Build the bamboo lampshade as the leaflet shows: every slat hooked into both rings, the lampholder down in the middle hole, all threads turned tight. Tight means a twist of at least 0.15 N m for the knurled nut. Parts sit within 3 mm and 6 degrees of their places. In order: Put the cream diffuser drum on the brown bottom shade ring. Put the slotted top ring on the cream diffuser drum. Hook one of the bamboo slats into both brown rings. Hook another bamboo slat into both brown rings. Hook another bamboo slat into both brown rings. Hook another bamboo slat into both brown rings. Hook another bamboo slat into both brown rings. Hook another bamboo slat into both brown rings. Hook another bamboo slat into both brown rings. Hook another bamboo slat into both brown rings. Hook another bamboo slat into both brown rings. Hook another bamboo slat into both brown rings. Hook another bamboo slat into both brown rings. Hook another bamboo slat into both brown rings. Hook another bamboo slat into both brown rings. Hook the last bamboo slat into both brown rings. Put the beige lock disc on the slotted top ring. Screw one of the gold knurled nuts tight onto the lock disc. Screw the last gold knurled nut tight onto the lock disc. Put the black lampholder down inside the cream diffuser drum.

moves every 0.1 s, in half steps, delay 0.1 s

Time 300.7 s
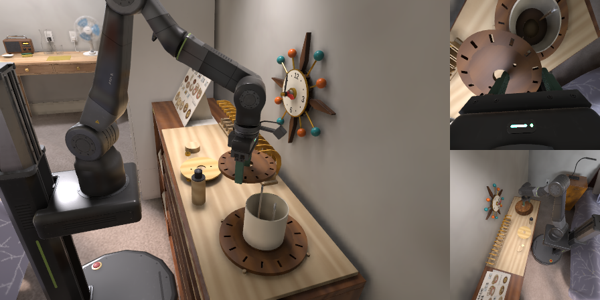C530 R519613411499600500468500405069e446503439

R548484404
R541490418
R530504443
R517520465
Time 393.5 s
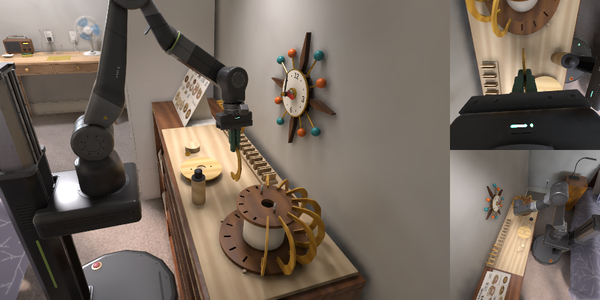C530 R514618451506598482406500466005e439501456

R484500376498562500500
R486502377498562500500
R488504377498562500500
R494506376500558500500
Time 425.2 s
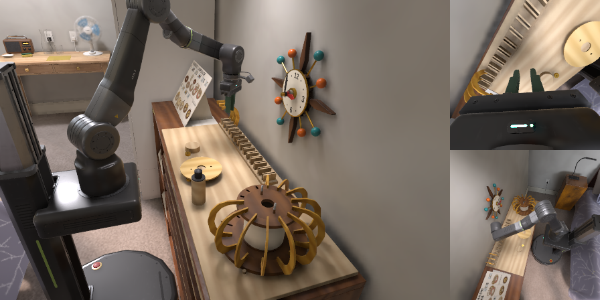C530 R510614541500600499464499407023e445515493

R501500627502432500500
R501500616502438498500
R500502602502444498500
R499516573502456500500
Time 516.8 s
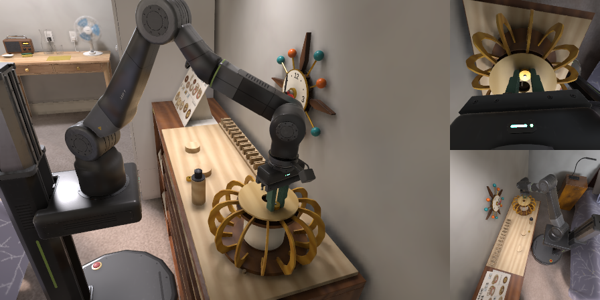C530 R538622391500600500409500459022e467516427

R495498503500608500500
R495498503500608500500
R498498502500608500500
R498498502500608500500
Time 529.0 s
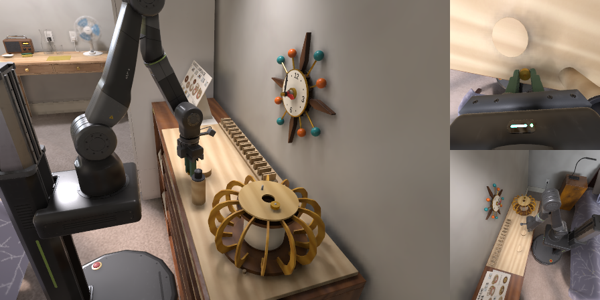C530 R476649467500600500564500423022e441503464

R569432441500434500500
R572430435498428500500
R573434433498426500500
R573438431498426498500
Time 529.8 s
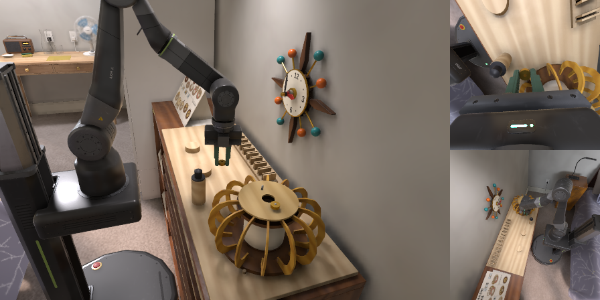C530 R507621439500600500598500519022e440500447

R566462426500426500500
R564464425498426500500
R562468427498428498500
R557474432500432498500
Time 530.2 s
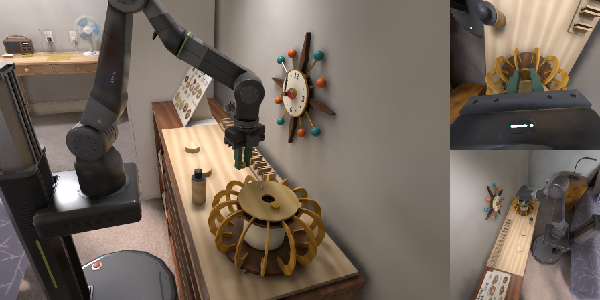C530 R520614424500600500578500563022e446503442

R544480442500444500500
R533490456498458500500
R520512473498472500500
R509530486500484498500
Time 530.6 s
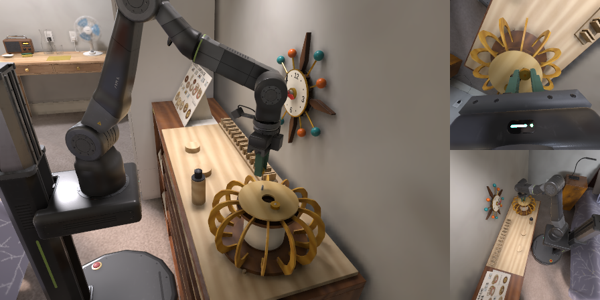C530 R531610411500600500545500589022e454507437

R503532496
R498524500
R498512502
hold
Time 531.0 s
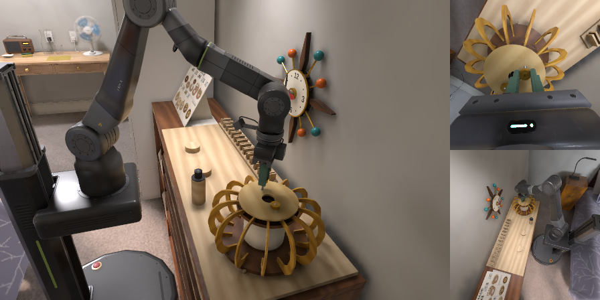C530 R532617409500600500539500592022e458509436

R498498502
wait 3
R495498503
R495496503
hold
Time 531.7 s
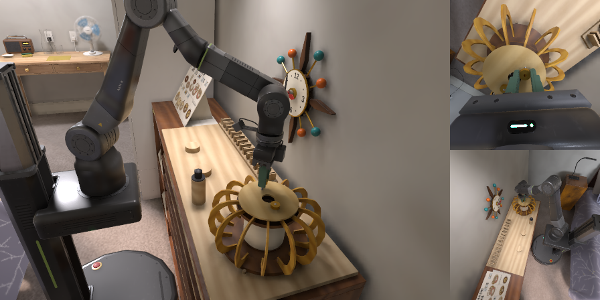C530 R532617410500600500539500592022e458509436

hold
hold
R498502502
R498506502
R498508502
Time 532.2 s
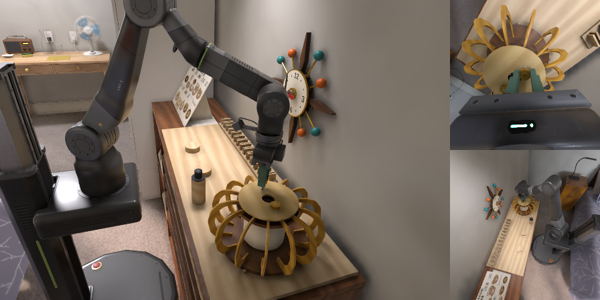C530 R532617410500600500539500592022e458509436

R498508502
R496508501
R496508499
R498508500
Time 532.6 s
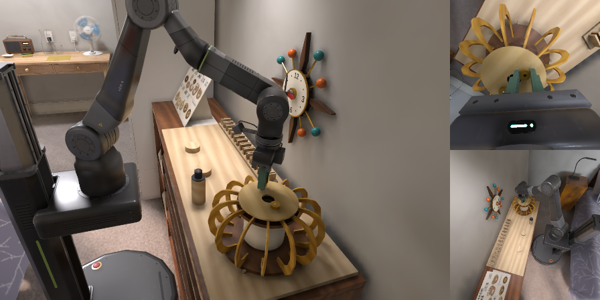C530 R532619410500600500539500592022e459510436

R498508502
R498506502
R498506502
hold
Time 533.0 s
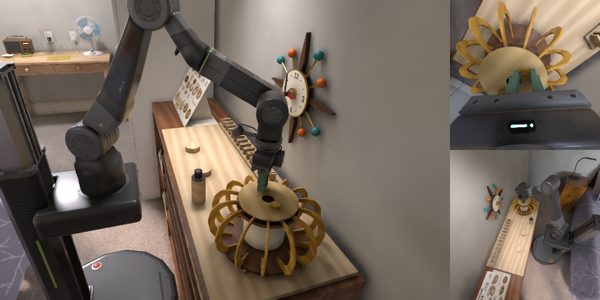C530 R532621410500600500539500592022e460510436

R498498502
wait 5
R498498502500546500500
R498498502500592500500
R498498502500608500500
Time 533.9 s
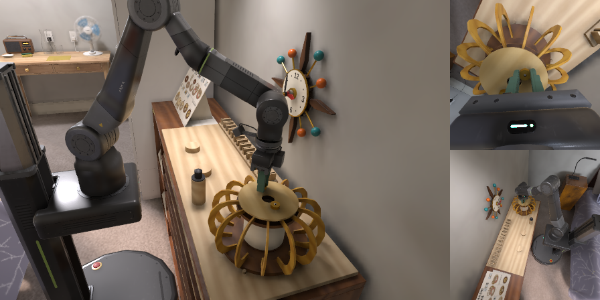C530 R532621410500600500559500581022e460510436

R498498502500610500500
R498498502500610500500
R498498502500610500500
R498498502500612500500
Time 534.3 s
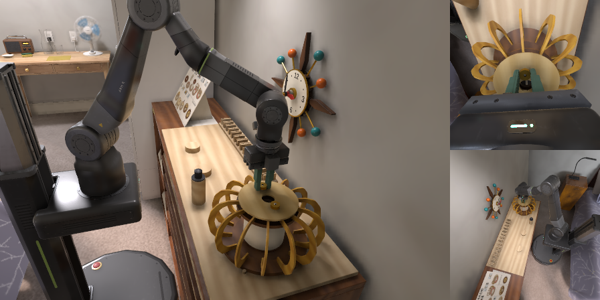C530 R532622410500600500598500522022e460510436

R498498502500612500500
R498498502500610500500
R498498502502610500500
R498498502502610500500
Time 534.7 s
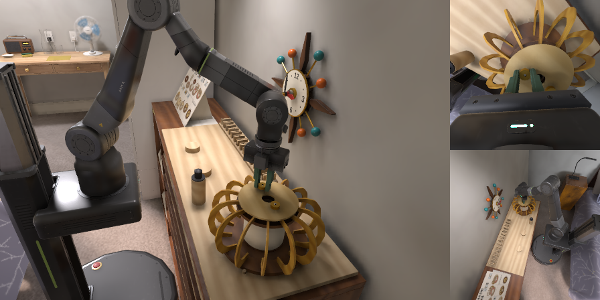C530 R532622410500600500582500442022e460510436

R498498502500610500500
R498498502500610500500
R498498502500612500500
R498498500500612500500
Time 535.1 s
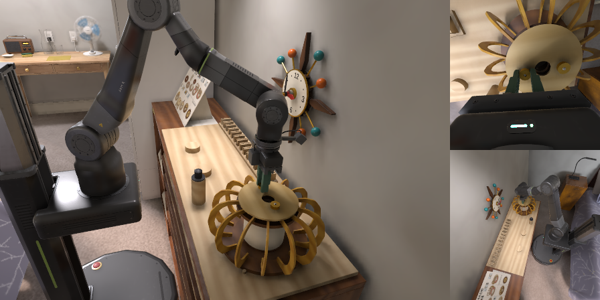C530 R532622410500600500502500400022e460510436

R498498500500610500500
R498498500500610500500
R498498500500610500500
R498498500500610500500
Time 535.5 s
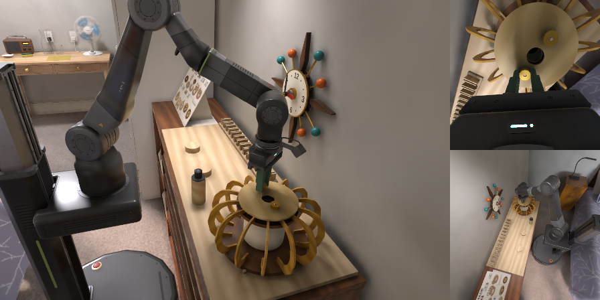C530 R532622410500600500435500424022e460510436

R498498500500610500500
R498498500500612500500
R498498500500612500500
R498498500500610500500
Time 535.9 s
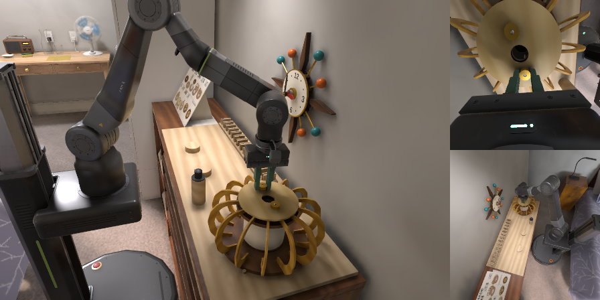C530 R532622410500600500400500507022e460510436

R498500500500610500500
R498500500500610500500
R498500500500610500500
R498500500500610500500
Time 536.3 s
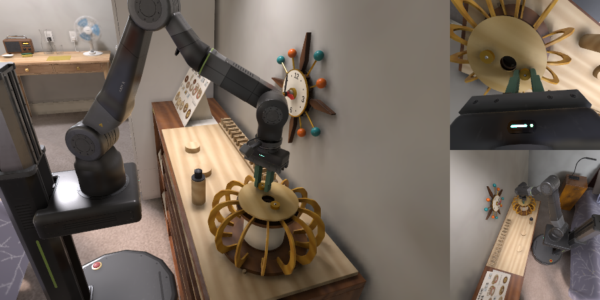C530 R532622410500600500430500572022e460510436

R498500500500604500500
R498500500500564500500
R498500500500522500500
R498500502500504500500
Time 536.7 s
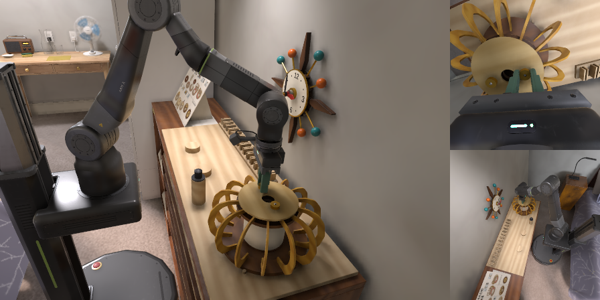C530 R532622410500600500491500600022e460510436

hold
hold
R498500500500500500510
hold
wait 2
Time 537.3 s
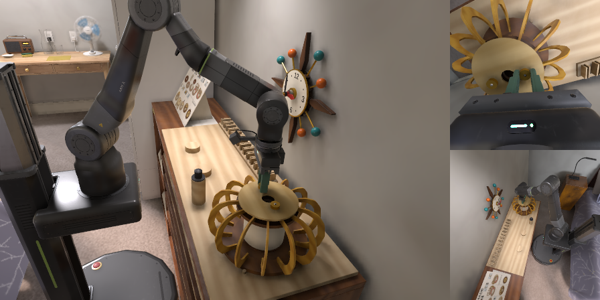C530 R532622410500600500493500600022e460510436

hold
hold
R496496501500492500500
R496496501500456500500
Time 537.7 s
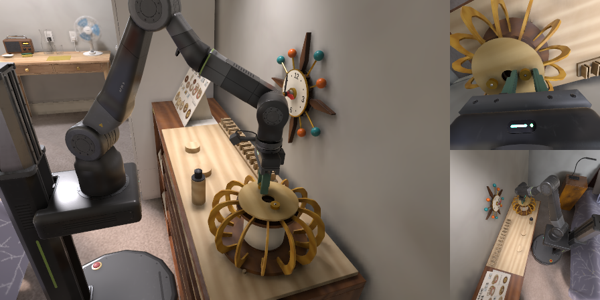C530 R532622410500600500493500600032e460511436

R498498502500418500500
R498500502500400500500
R498498502500396500500
R498498502500394498500
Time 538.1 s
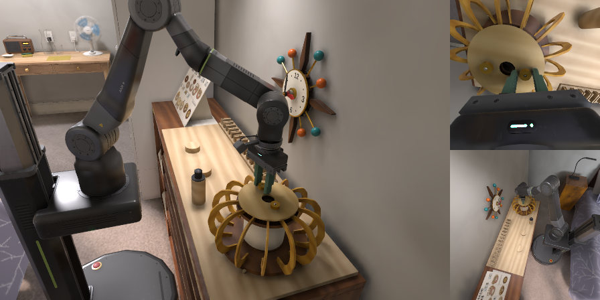C530 R532622410500600500437500578032e460511436

R498498502500396498500
R498498502500396500500
R498498502500396500500
R498498500500396500500
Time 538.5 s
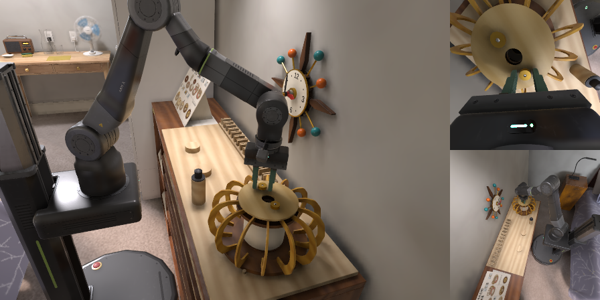C530 R532622410500600500400500501032e460510436

R496498499500396500500
R498498502500396500500
R498498502500396500500
R498498502500396500500
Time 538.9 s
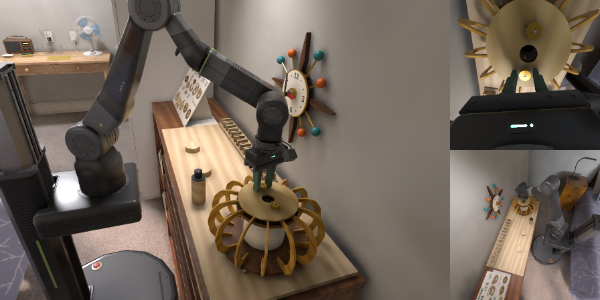C530 R532622410500600500422500437032e460510436

R498498502500396500500
R498498502500396500500
R498498500500394500500
R496498499500394500500
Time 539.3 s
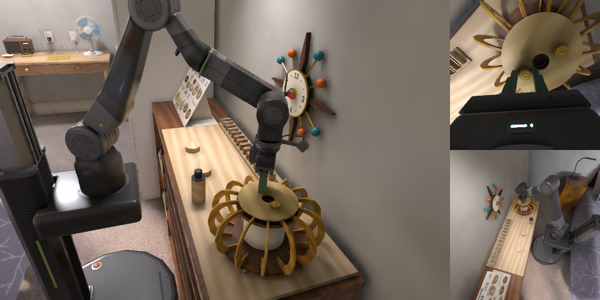C530 R532622410500600500489500401032e460510436

R496498501500396500500
R498498502500396498500
R498498502500396498500
R498498500500396500500
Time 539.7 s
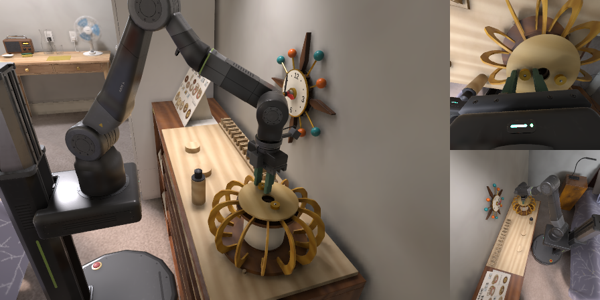C530 R532622410500600501570500429032e460510436

R498498502498396500500
R498500502500396500500
R496498501500396500500
R498498500500396498500
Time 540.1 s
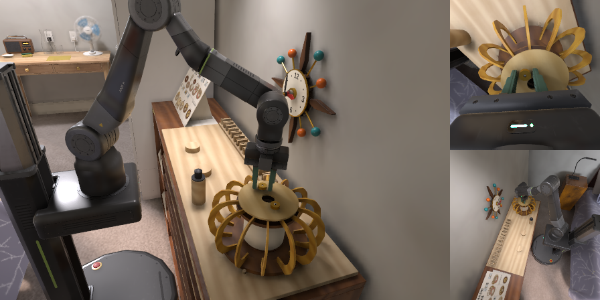C530 R532622410499600500599501490032e460510436

R498498502500396498500
R498498502500396500500
R498498502500402500500
R498498502500440500500
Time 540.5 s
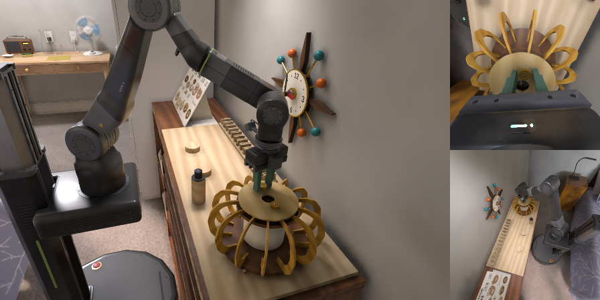C530 R532622410500600500578500562032e460510436

R498498500500478500500
hold
R498498502500500498468
hold
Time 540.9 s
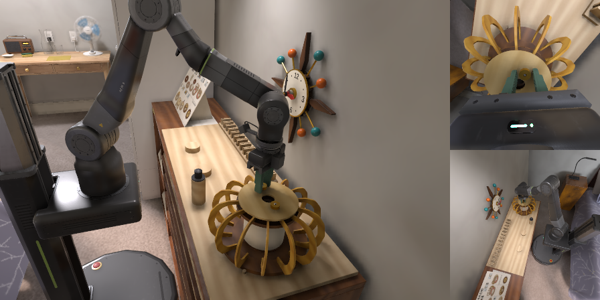C530 R532622410500600500565500576032e461511436

R496498501
hold
hold
hold
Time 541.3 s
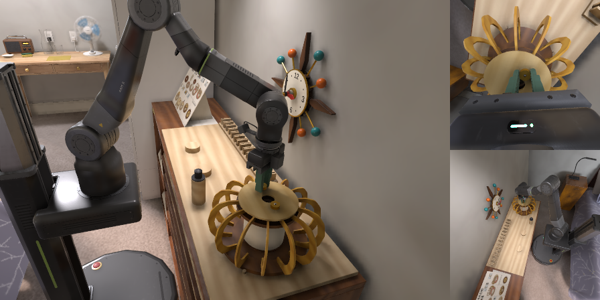C530 R532622410500600500565499576023e460510436

R498498500500508500500
R498498500500544500500
R498498500500584500500
R498498500500602500500
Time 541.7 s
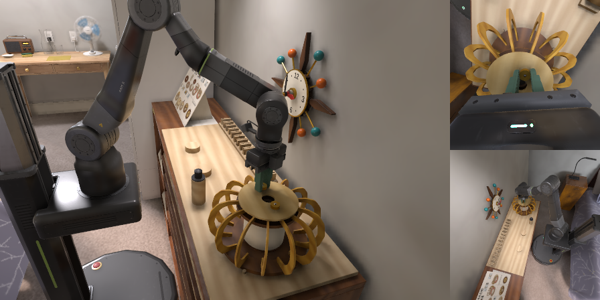C530 R532622410500600501581499559022e460510436

R498498502500604502500
R498498502500604502500
R498498502500604500500
R498498500500604500500
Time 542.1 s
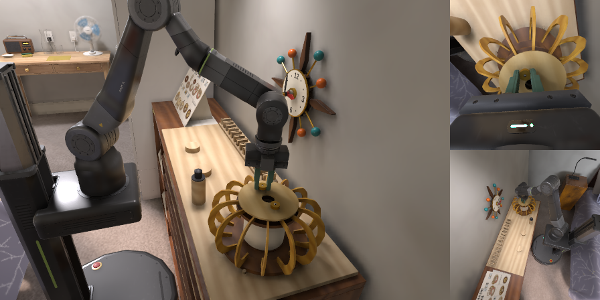C530 R532622410500600500599500485022e460510436

R498500500500604502500
R498500500500604500500
R498500500500604500500
R498500502500604500500
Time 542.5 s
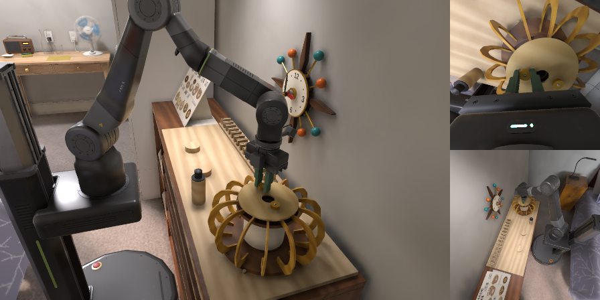C530 R532622410500600500551500414022e460510436

R498500502500604500500
R498500502500604500500
R498500500500604500500
R498500500500604500500
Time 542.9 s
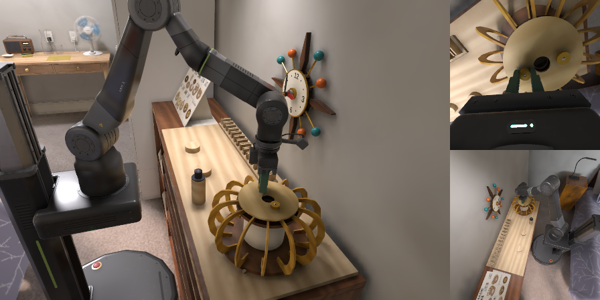C530 R532622410500600500486500401022e460510436

R498500500500606500500
R498500502500606500500
R498500502500604500500
R498500502500604500500
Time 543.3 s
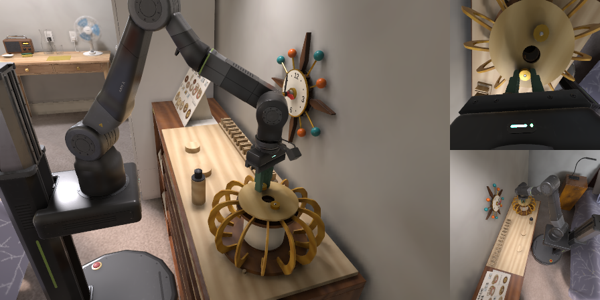C530 R532622410500600500414500449022e460510436

R498500502500604500500
R498500500500604500500
R498500500500604500500
R498500502500604500500
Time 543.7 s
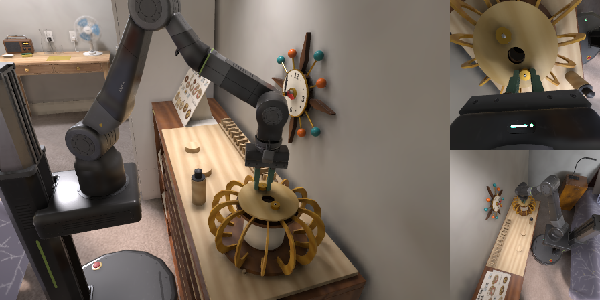C530 R532622410500600500401500515022e460510436

R498500502500604500500
R498500502500604500500
R498500502500604500500
R498500500500604500500
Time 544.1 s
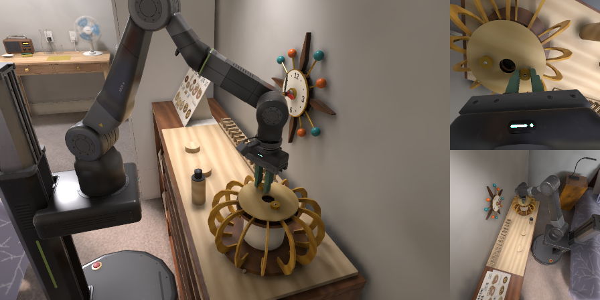C530 R532622410500600500440500580022e460510436

R498500500500598500500
R498500500500562500500
R498500502500522500500
hold
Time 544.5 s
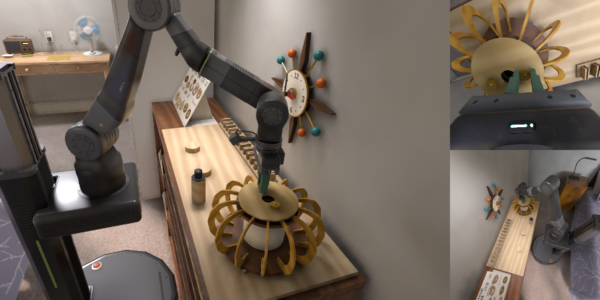C530 R532622410500600500493500600022e460511436

hold
R498500500500500500510
hold
hold
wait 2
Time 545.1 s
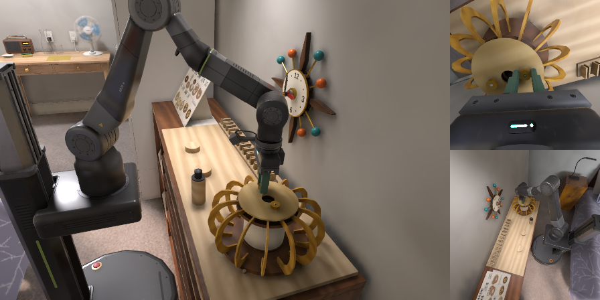C530 R532622410500600500493500600032e461511436

R498498502
R498498502500492500500
R498498502500456500500
R498498502500416500500
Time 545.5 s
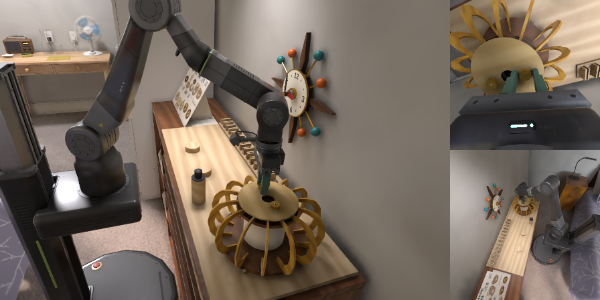C530 R532622410500600500480500598032e461511436

R498498502500398498500
R498498502500396498500
R496498501500396500500
R498498502500396500500
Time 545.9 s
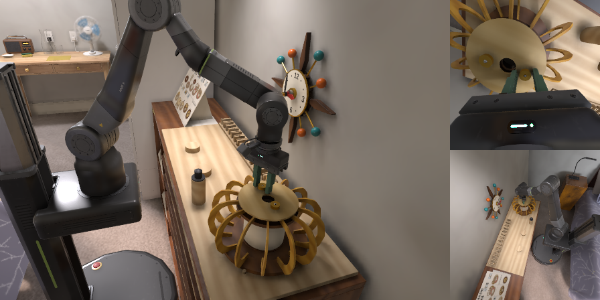C530 R532622410500600500423500564032e460511436

R498498500500396500500
R498498500500396500500
R498498502500396500500
R498498502500396500500
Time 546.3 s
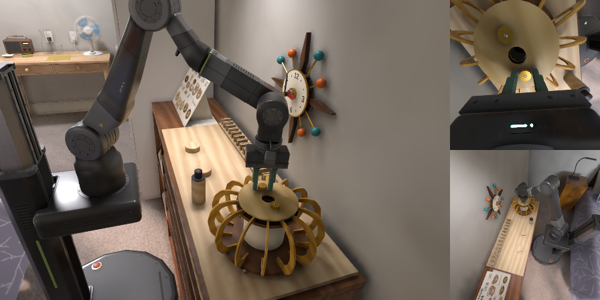C530 R532622410500600500402500481032e461511436

R496498501500396500500
R496498501500396500500
R498498502500396500500
R498498500500396500500
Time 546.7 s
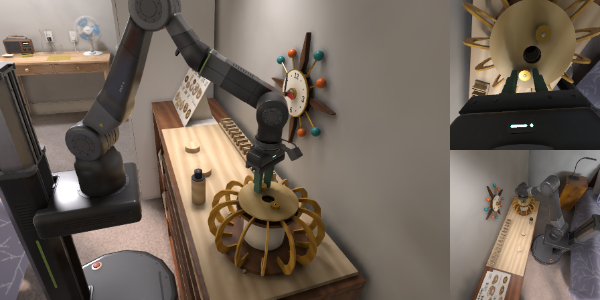C530 R532622410500600500444500417032e460511436

R498498500500396500500
R498498502500396500500
R498498502500396500500
R498498502500396500500
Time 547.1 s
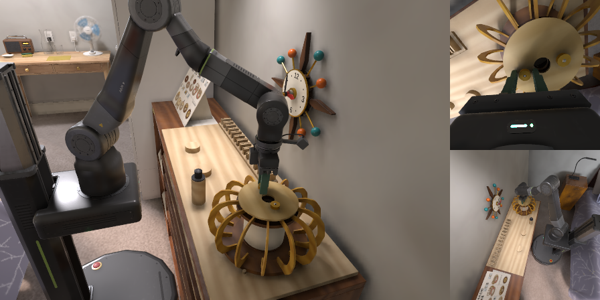C530 R532622410500600500509500400032e460511436

R498498502500396500500
R498498502500394498500
R498498500500394498500
R496498499500396500500
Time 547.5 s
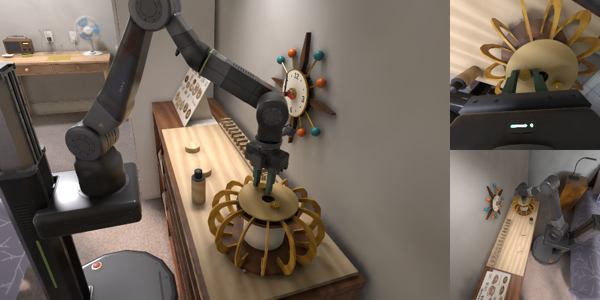C530 R532622410500600500583500444032e460510436

R498498502500396500500
R498498502500396500500
R498498502500396500500
R498498502500396500500
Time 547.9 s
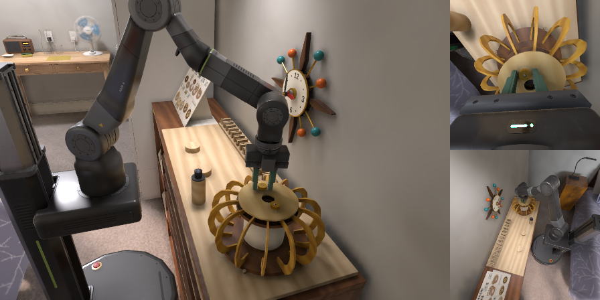C530 R532622410500600500600500510032e460511436

R498498502500396498500
R498498502500404498500
R496498499500440500500
R496498499500478500500
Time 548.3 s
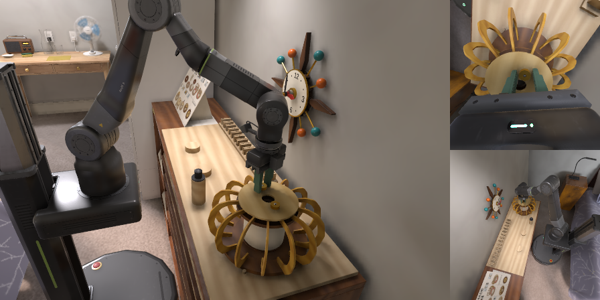C530 R532622410500600500567500574032e460511436

hold
R498498502500500500468
hold
hold
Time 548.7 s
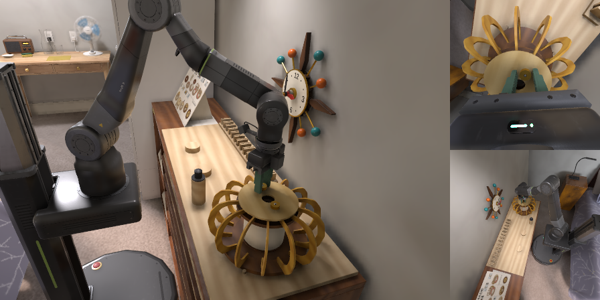C530 R532622410500600500565500576032e460511436

hold
hold
hold
R498498502500508500500
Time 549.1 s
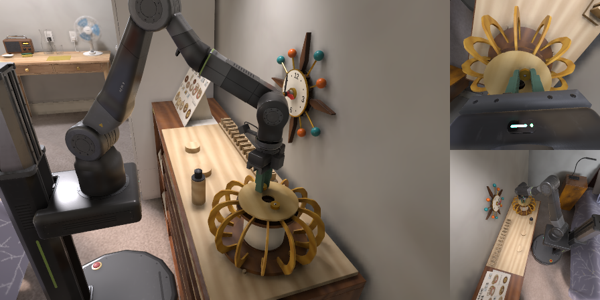C530 R532622410500600500565500576022e461511436

R498500502500544500500
R498500502498582500500
R498500502498600500500
R498500502500604500500
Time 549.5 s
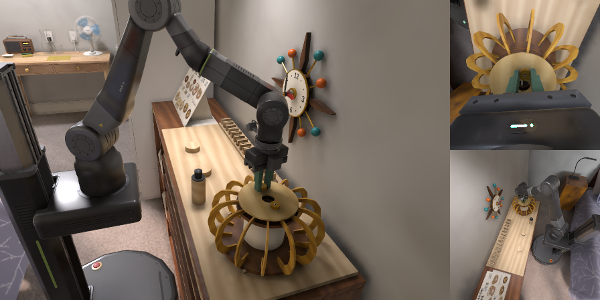C530 R532622410500600500590500543022e461511436

R498500502500604500500
R498500502500604500500
R498500502500606500500
R498500502500606500500
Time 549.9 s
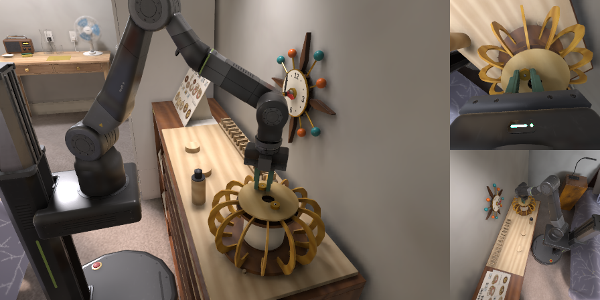C530 R532622410500600500594500466022e460511436

R498500502500604500500
R498500502500604500500
R498500502500604500500
R498500502500604500500
